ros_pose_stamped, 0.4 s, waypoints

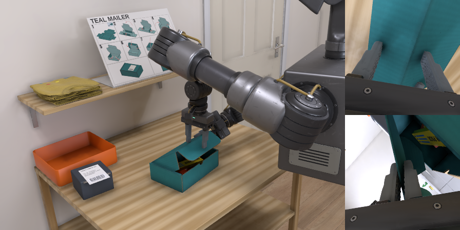R 532 -79 126, 43 85 -30, -57 0 -82, 8. L 489 3 153, 7 0 -100, 100 -6 7, 59. Camera -114 964 714, 55 -75 -37, -82 -57 -6
right_pose: {position: {x: 0.5319, y: -0.0789, z: 0.1256}, orientation: {x: -0.707, y: 0.387, z: 0.018, w: 0.591}}
right_gripper: {position: 0.0075}
left_pose: {position: {x: 0.4892, y: 0.0033, z: 0.1528}, orientation: {x: 0.727, y: 0.686, z: 0.026, w: 0.025}}
left_gripper: {position: 0.0595}

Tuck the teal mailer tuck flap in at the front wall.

right_pose: {position: {x: 0.5277, y: -0.0783, z: 0.1237}, orientation: {x: -0.706, y: 0.371, z: 0.003, w: 0.603}}
right_gripper: {position: 0.0000}
left_pose: {position: {x: 0.4941, y: 0.0035, z: 0.1312}, orientation: {x: 0.698, y: 0.661, z: 0.190, w: 0.200}}
left_gripper: {position: 0.0434}
